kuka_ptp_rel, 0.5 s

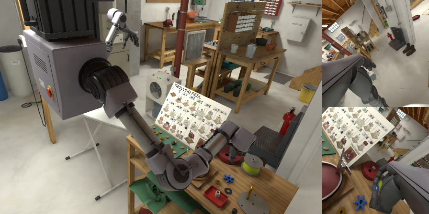R joints 7 48 94 61 -65 -21, 503 -492 118, 0 -1 -100, 92 39 0, 7, tips 15 30 108, 22 60 110, 5 45 63, -12 42 56, -28 39 52. L joints 53 27 97 28 -112 3, 592 425 416, 0 0 -100, -100 0 0, 96, tips 15 12 123, 26 -105 124, 5 -106 125, -16 -106 122, -40 -102 103. Torso joints 803. Base. Camera -272 -761 805, 62 60 -51, 73 -68 7

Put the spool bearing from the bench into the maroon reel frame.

R: PTP_REL {A1 -16.07, A2 7.67, A3 27.13, A4 -10.41, A5 2.53, A6 27.71}
R: GRIP(0.0)
